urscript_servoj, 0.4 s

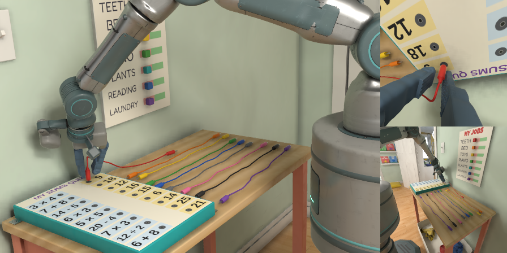R joints -3 63 74 -41 38 97, 751 -63 64, 22 -39 -89, 88 48 0, 17. Torso joints 179. Base. Camera 187 1064 535, 23 -93 -29, -97 -22 -5
servoj([-0.0526, 1.0970, 1.2933, -0.7190, 0.6620, 1.6864])
rq_move(206)
set_torso([0.179])
set_base([0.000, 0.000, 0.0000])

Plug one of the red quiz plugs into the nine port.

servoj([-0.0556, 1.0985, 1.2906, -0.7277, 0.6698, 1.6929])
rq_move(255)
set_base([0.000, 0.000, -0.0001])
